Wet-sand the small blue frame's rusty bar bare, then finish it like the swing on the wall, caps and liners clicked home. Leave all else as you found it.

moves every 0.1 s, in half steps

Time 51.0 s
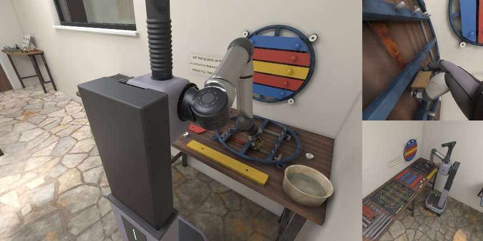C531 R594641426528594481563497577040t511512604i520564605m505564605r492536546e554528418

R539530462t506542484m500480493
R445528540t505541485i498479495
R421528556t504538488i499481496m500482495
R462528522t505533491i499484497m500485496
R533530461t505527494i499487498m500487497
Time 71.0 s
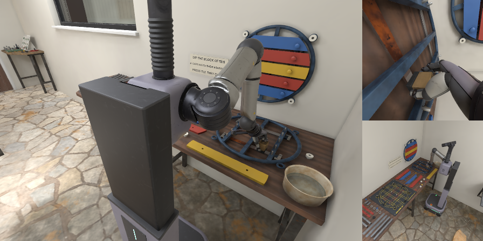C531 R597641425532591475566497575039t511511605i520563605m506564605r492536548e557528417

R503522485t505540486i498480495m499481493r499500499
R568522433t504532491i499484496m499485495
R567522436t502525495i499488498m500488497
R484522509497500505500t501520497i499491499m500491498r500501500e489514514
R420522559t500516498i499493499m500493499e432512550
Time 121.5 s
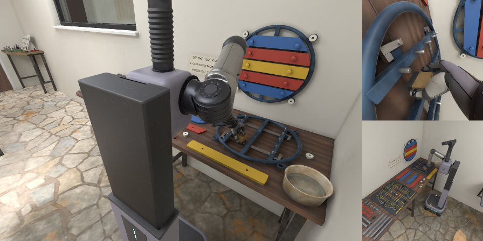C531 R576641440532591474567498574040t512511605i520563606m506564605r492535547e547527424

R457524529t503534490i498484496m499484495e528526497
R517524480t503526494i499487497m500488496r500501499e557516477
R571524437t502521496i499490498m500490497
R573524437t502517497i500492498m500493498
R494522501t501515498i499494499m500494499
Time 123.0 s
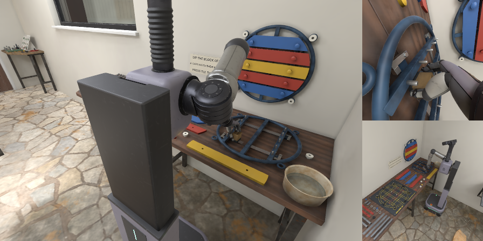C531 R572641444532591475567497574040t511511605i520563606m505564606r492536547e550529423

R567524438t502516498i500493499m500493498
R494522501t501514498i500494499m500494498
R427524553t501517498i500493499m500493498e470524524
R441522540t502526495i499488498m500489497r499500502e494524511
R496522493t504538488i498482495m499482494e538518484
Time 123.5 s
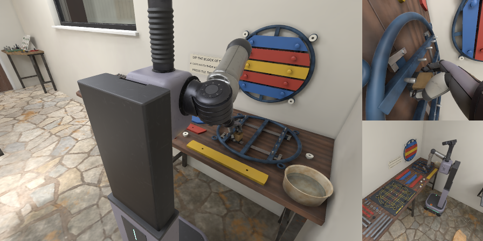C531 R572641444533591475567496574041t511510605i520564606m505564606r492536547e551529423

R560522441t506546482i498477493m499478491e568510462
R569524435t506544483m499478492r499500500
R494524501t505543484i498479494m499479492
R427524553t504539487i497481495m499481494r500501500
R441524542t503532492i498485497m500485496
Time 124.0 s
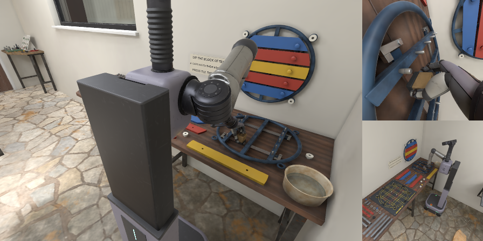C531 R575641441533591475567496574040t510511605i521563606m505564606r492536547e555529421

R491524498t504525495i498489498m500488497r500500499
R542524455t503520496i499491498m500491497
R564524440t502516498i499492499m500492498e555508469
R555524446t501514498i500494499m500494498
Rt501519497i499492498m500492498r500500501
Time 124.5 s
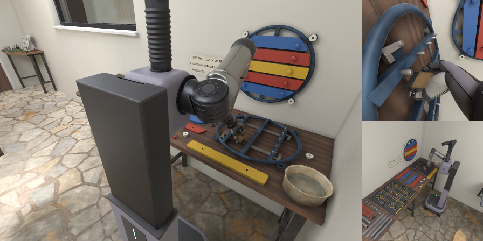C531 R577641440533591475566497575041t513509605i520563606m506563605r492536546e557528419

Rt502529493i499487497m499488496r500500502
R508522488t504542486i498480495m499481493
Rt505548481i498477493m499478491
Rr499501501
R487522509t505545483i498478494m499479492
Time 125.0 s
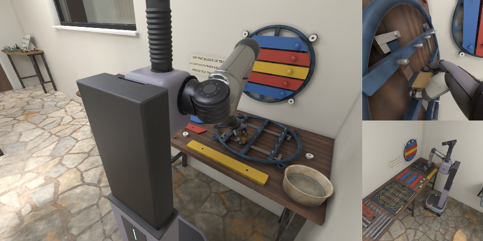C531 R580641437533591474567497575040t512511605i521563605m505563605r492535547e558528418

R435522552t504541486i498481495m499482494r499501500
R403524576t503533491i498485497m499486496
R436524547t502526495i498489498m500489497
R504524489t502520497i499491499m500491498
R565524438t502517498i499492499m500493498e557508468
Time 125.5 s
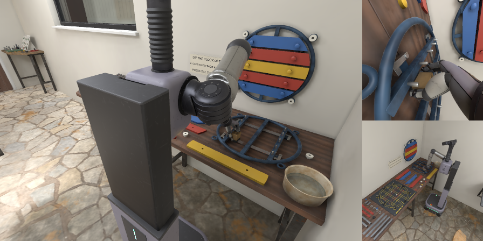C531 R571641445532591475567496574041t512510605i520563606m505563606r492536546e552529422

R573524435t501514498i500494499m500494498e557508468
R494524501t501518498i499493499m500493499r500500501e501516506
R427524553t501527495i499488498m500489497r500500502e456522533
R441524540t503540488i498482495m499483494
R496524493t506547481i498477493m499478491
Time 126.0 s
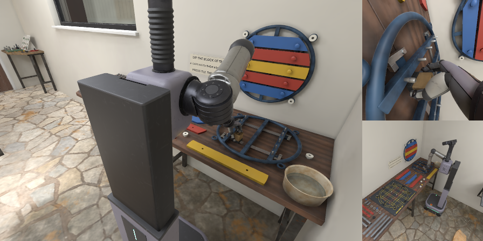C531 R572641444532591475567496574040t511511605i520563606m505564606r492536547e552529422

R560524441t506545482i498478493
R567524438t506543484i498479494m499480492r499500500
R494524501t504539487i497482495m499482493
R427524553t503531492i498486497m500486496r500501500
R443524540t503525495i498489498m500489497
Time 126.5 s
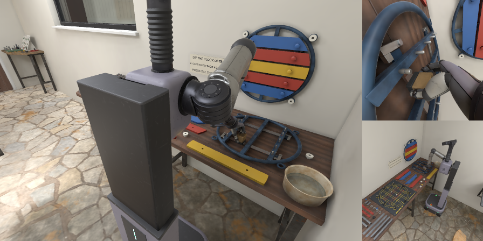C531 R575641442533591475567496574040t510511605i520563606m505564606r492536547e554529421

R496524493t503520497i499491499m500491498e510516500
R560524443t503516498i499493499m500493498e555508471
R567524438t502513499i500494499m500494499e559510468
R492524502t501516498i499493499m500493498r500500501e499516506
R427524553t502524496i499489498m499490497e454520534
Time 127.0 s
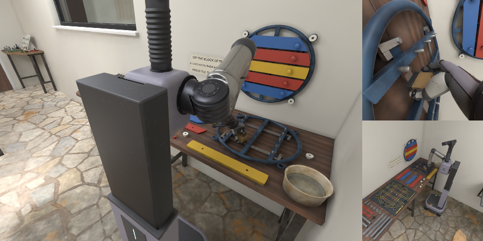C531 R578641439533591475567497574041t512510605i520563606m506564606r492536546e556528420

R441524540497500507500t503536490i498483496m499484495r500499502e465520527
R496524493t506547481i498477493m499478491e508514500
R560524441r499500500e553506471
R567524436t506544484i498478494m499479492
R494524501t505540486i498480494m499481493r499501499
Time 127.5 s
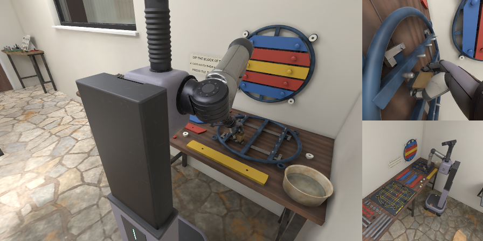C531 R577641440533591475566497575040t511511605i521563606m505564605r492536547e555528420

R427524553t504533491i498484496m499484495
R441524540t503526494i498488497m500488496
R495524493t503521496i499491498m500491497
R558524442t502517498i499492499m500492499
R567524438t501514498i499493499m500493499
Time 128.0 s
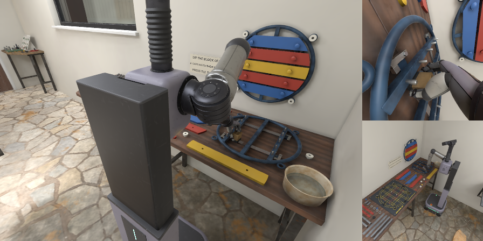C531 R573641443533591475566497575041t512510605i520564605m505564605r492536546e552528422

R494524499t501518497i499492499m500492498r500500501e501516506
R427524551t502527495i499488498m499489497r500500502e457520531
R443524540t503538489i498482496m499483494
R496524493t506547481i498477493m499478491
R560524443t506545482r499500500
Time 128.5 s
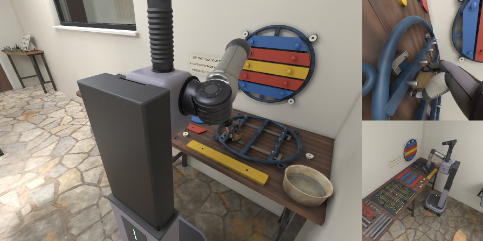C531 R572641444533591475567496574040t511511605i520563606m505564606r492536548e551529423

R567524438t506543484i498479494m499479492
R494524501t505540487i497481495m499481494
R427524551t503533491i497485496m499485495r500501499
R441524540t502526495i498488498m500488497
R496524493t503520496i499491498m500491497e514512497
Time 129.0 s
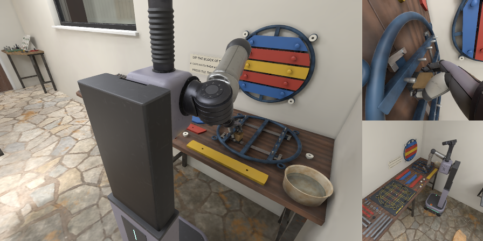C531 R574641443533591475567496574040t511511605i520563606m505564606r492537547e550529424

R560524441t503516498i500492499m500492498e559510470
R567524436t502514498i500494499m500494498
R494524499t501518498i499492499m500493499r499499502
R427524553t501528494i498488498m499488497
R441524540t503541487i498481495m499482494
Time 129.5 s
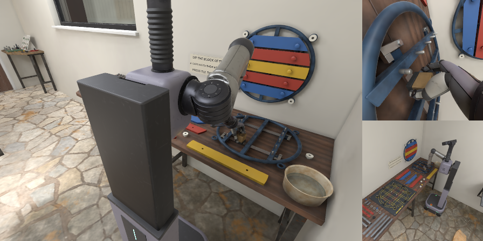C531 R575641442533591475567496574041t512510605i520563606m506564606r492536547e552528422

R496524493t506546482i498477493m499478491
R560524441t506544483i498478493
R567524436t505542485i497479494m499480492r500501499
R494524501t504537488i497483495m499483494e501516506
R427524553t503530492i498486497m499486496e474526523
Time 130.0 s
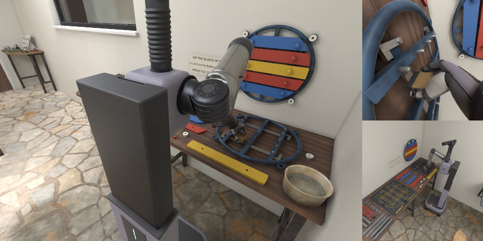C531 R578641439533591474567497575040t512511605i520563605m506563605r492536547e553528421

R441524540t502524495i499489498m499490497e498524511
R496524493t502519497i499492499m499492498e534518487
R560524441t502516498i499493499m500493498e568510462
R569524435t502514499i499494499m500494499
R494524501t501517498i499493499m500493498r499500501
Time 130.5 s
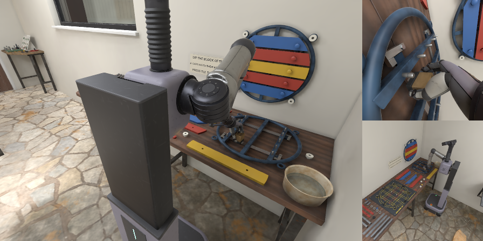C531 R575641441533591475566497575041t513510605i520563606m505564605r492536546e557529419

R427524553t501526495i499488498m499489497r499499502
R441524542t503539488i498482495m499483494
R491524498t506547481i498477493m499478491r499500501
R542524455t506546482r499500500
R563524439t506544484i498479494m500479492r499501499
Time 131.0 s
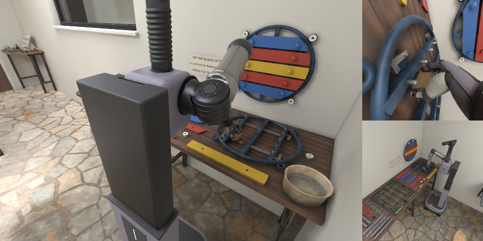C531 R573641443533591475567497575040t511511605i521563605m505564605r492536548e554529421

R555524448t505540486i497481495m500481493
Rt503533491i497485496m499485495
R518524478t502526494i498489498m498489497
Rt501521497i499491499m499491498
Rt501517498i499493499m500493499
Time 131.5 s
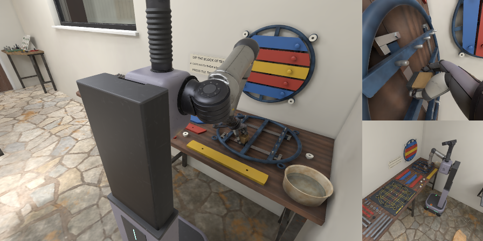C531 R579641438533591475566497575041t512510605i520563606m505564605r491536546e558528419

Rt501514498i499494499m500494499
R485524507t501513498i499495499m500495499r500500501
R433524552t501519497i499492499m499492498r500499502e463522532
R403524574t502530493i499486497m499487496e441528544
R438524545t504542485i498479494m499480492e469522527
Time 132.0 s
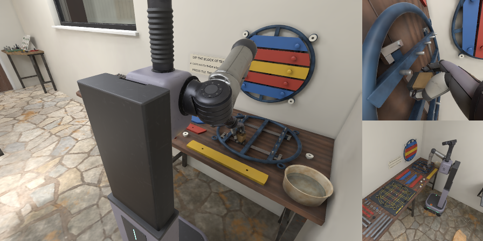C531 R575641442533591475567496574041t511511605i520564606m505564606r492536548e554529421

R504524487t506547481i498476493m499477491r499500500e515514495
R565524438t506546482e557508468
R570524433t506544483i497478494m500478492r499501499e555508469
R496524499t505539487i497482495m500482493e496518509
R427524553t503531492i498486497m499486496r500501499e450524536
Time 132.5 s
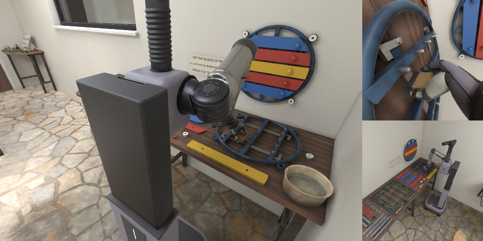C531 R578641440533591475567497575040t512511605i520563605m506563606r492536547e556529420

R441524540t502524495i499489498m499489497e467520527
R496524493t503519497i499492499m500491498e508516500
R560524441t502516498i499493499m500493498e553508471
R567524436t501513498i499494499m500494498e551508471
R492524502t500517498i499493499m499493498r499500501e499516506
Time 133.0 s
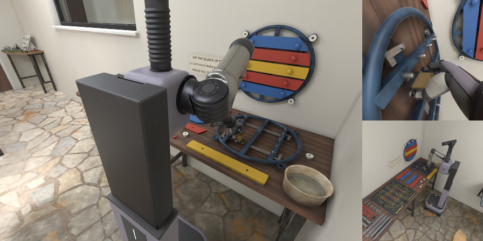C531 R577641440533591475566497575041t513509605i520563606m506563605r492536546e556529420

R427524553t501526495i499489498m499489497r500499502e454520534
R441524540t503538489i498482496m499483495
R496524493t506547481i498477493m499478491r499500501
R560524441t506546482
R567524438t505544484i497478494m500479492r499501499
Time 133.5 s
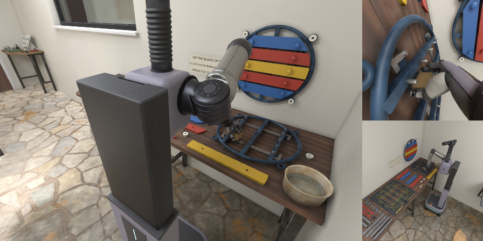C531 R573641443533591475566497575040t512511605i521563606m505563606r492536547e554529422

R494524501t504540486i497481494m500481493
R427524553t503533491i498485496m500485495e454520534
R441524540t502526495i499488498m499489497
R496524493t503521497i499491499m500491498
R560524441t502517498i499493499m500493498
